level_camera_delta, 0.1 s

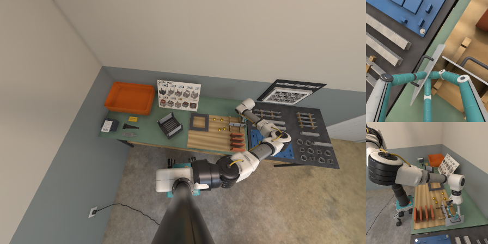R 606 1112 489, 34 94 -4, -94 34 10, 0, tips 0 -7 199, 4 3 199, -3 3 199. Base. Camera 1975, -1 92 39, 100 1 0

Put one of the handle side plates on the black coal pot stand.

R503465500500500500536t500524490i473483484m528482483 B500500500
